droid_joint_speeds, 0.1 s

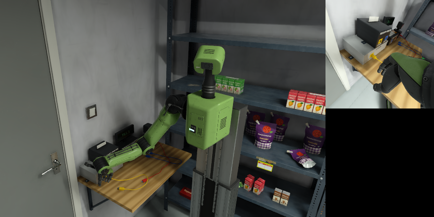R joints 10 30 81 -113 148, 380 -470 108, 17 -19 -97, -89 -44 -7, 36, tips 15 22 124, 21 72 125, 4 72 125, -13 72 121. Torso joints 878. Base. Camera 992 586 1057, -68 -63 -38, -69 73 1

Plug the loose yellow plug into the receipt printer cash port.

[-0.38, -0.02, 0.39, -0.01, -0.03, 0.63, 0.000, 0.000, 0.000, 0.000, 0.000, 0.000, 0.000, 0.000, 0.000, 0.000, 0.000, 0.000, -0.001, -0.001, 0.000, -0.01]
